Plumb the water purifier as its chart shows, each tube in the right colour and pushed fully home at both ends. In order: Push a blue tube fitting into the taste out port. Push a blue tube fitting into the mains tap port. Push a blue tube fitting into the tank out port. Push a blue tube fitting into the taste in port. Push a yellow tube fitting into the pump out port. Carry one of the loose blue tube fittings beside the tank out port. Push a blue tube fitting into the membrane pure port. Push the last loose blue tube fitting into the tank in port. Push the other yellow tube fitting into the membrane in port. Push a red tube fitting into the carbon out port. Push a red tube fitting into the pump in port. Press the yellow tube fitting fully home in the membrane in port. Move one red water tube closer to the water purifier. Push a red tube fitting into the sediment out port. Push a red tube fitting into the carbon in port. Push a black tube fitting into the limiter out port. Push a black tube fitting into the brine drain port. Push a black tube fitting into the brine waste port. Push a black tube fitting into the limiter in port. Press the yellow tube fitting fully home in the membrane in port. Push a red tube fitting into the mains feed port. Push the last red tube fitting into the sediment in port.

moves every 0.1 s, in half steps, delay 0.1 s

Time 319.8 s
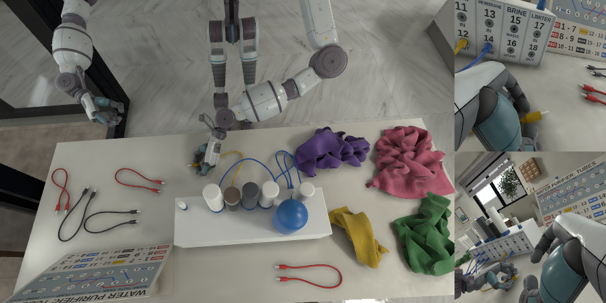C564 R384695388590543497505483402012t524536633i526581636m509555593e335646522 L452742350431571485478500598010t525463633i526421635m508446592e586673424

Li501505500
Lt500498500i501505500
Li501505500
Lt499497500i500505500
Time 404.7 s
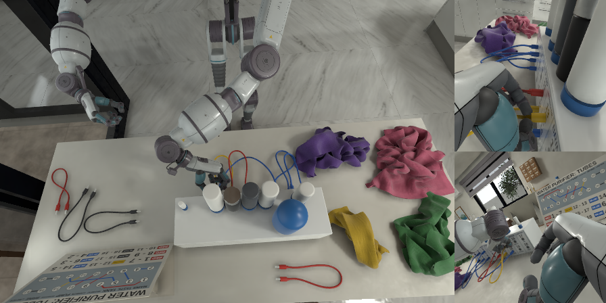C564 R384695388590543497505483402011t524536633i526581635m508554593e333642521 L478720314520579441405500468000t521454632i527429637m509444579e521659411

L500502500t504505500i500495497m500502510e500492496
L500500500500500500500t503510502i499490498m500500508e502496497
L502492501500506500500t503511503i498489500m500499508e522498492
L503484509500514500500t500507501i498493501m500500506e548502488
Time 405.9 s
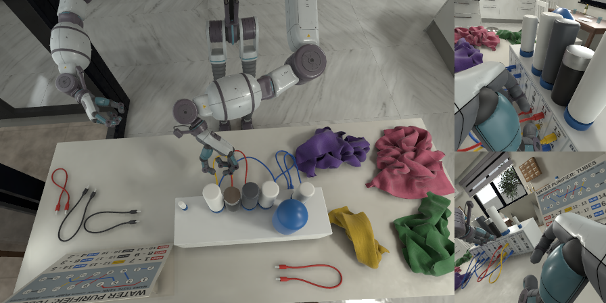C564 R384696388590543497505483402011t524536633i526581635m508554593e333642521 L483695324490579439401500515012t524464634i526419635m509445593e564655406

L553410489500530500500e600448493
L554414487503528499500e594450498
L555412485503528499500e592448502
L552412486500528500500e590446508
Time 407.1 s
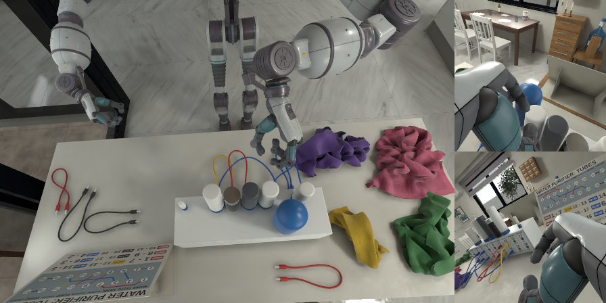C564 R384696388590543497505483402011t524536633i526581635m508554593e333642521 L520650315459581458429500570012t524464634i526419635m509445593e617627416

L600492474499530502500e579482562
L600498474500528500500e569486559
L601500472500528500500e560486555
L599504471499528502500e550486551
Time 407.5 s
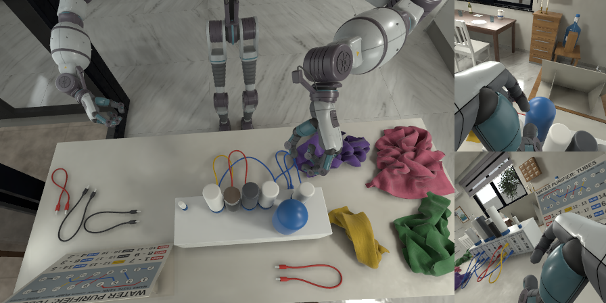C564 R384696388590543497505483402011t524536633i526581635m508554593e333642521 L543648309451581469447500585012t524464634i526419635m509445593e637621431

L599510471499528502500
L601514472500528500500
L600522474500528500500
L597524472500528500500
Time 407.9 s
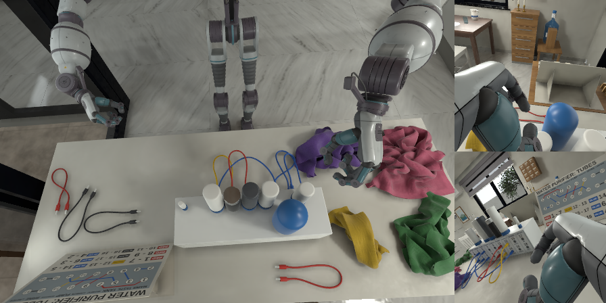C564 R384696388590543497505483402011t524536633i526581635m508554593e333642521 L561650305446582479464500593012t524464634i526419635m509445593e643620438

L597528472500528500500
L594532472500526500500e501508503
L584532476499524502500e493510496
L575526479499522502500e487514487
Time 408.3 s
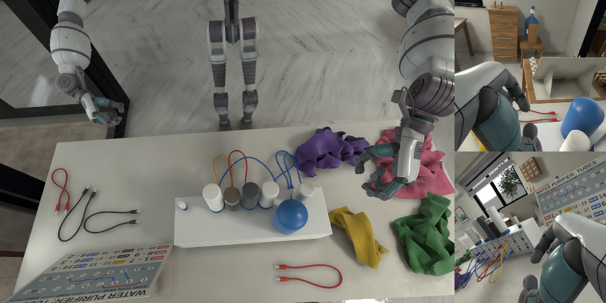C564 R384696388590543497505483402011t524536633i526581635m508554593e333642520 L582656300443582491484500599012t524464634i526419635m509445593e644621440

L560520484498518499500
L544520488499514497500
L522508492
L507502497
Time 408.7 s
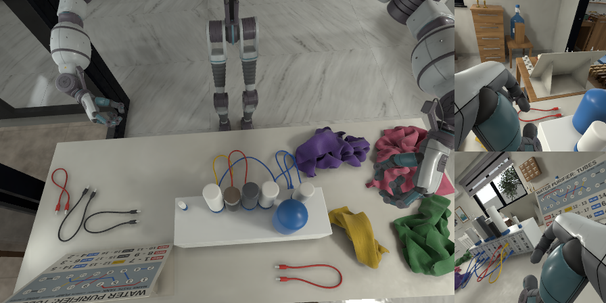C564 R384696388590543497505483402011t524536633i526581635m508554593e333642520 L593660297442582498497500600012t524464634i526419635m509445593e641624437

L502500501500500500500
hold
L500500500
hold
hold
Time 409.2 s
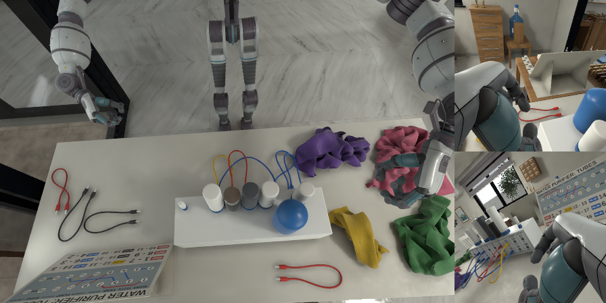C564 R384696388590543497505483402011t524536633i526581635m508554593e333642520 L593660297442582498497500600012t524464634i526419635m509445593e641624437

hold
L498500499
hold
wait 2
B503499500
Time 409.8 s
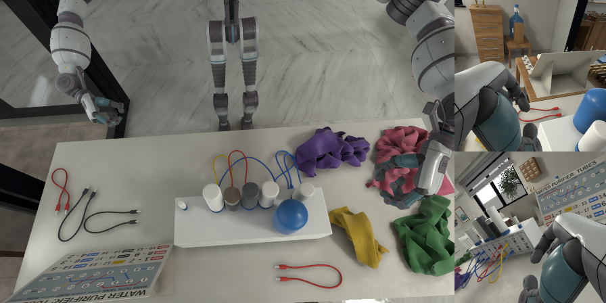C564 R384696388590543497505483402011t524536633i526581635m508554593e333642520 L593660297442582498497500600012t524464634i526419635m509445593e641624437

B512497499
B524495499
B537492498
L499512487 B548489497
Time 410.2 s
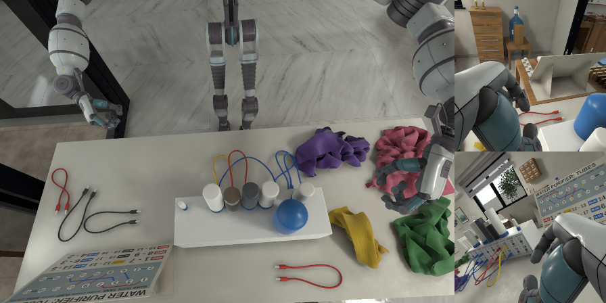C564 R382695381590543497505482402011t524536633i526581635m508554593e332642512 L591659289442582498497501600012t524464634i526419635m509445593e639624428

B556487497
B561487497
B562486496
B561486496
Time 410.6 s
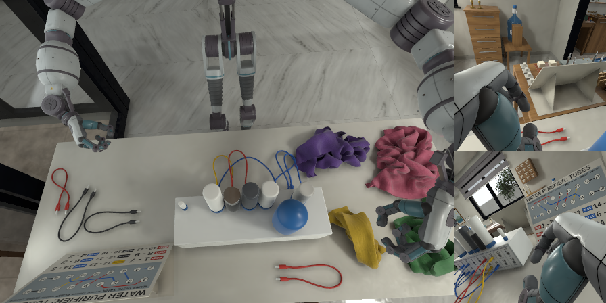C564 R376696355590543496504483402011t524536633i526581635m508554593e327642488 L584660261442582499498500600012t524464634i526419635m509445593e634624400

B557487497
B550489498
B541491498
B530494498
